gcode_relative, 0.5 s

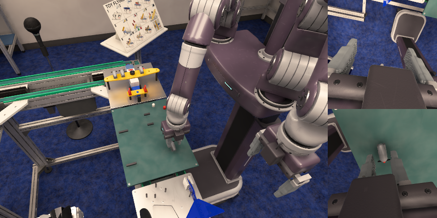R 364 120 989, 0 -1 -100, 100 -1 0, 32. L 252 400 1234, 0 0 -100, 0 -100 0, 94. Base. Camera 563 522 1685, -23 -62 -75, -95 32 3

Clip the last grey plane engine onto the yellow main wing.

T1 G91 G1 X-0.4 Y0.4 Z-8.0
T2 G91 G1 X-0.3 Y0.1 Z0.0
